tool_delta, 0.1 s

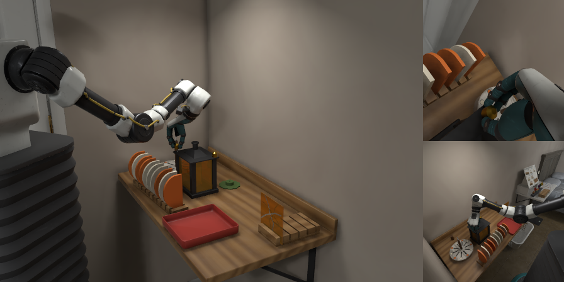R -145 484 1491, 0 100 0, -84 0 54, 14, tips 15 31 124, 24 59 126, 6 60 125, -10 43 56, -22 42 51. Base. Camera 666, 0 30 95, 100 1 0

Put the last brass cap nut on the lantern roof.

R500501504500500500486t501509498i499495498m500496499r500500500l500500500 B500500500
